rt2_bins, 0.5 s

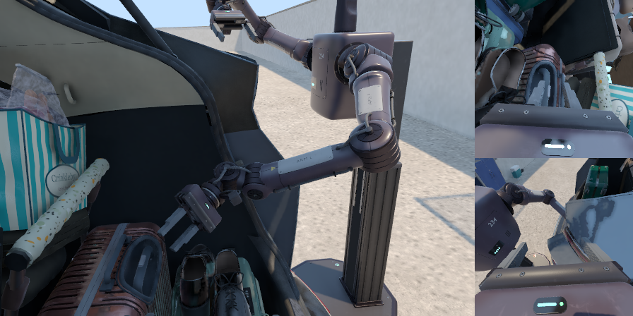R 408 -19 1372, -30 76 -57, 93 38 1, 110. L 619 504 965, 66 67 -35, 47 -1 88, 37. Camera 510 1113 1375, -7 -93 -35, -100 9 -3

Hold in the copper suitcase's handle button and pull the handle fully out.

0 129 128 128 128 128 128 0 164 119 94 128 128 128 170
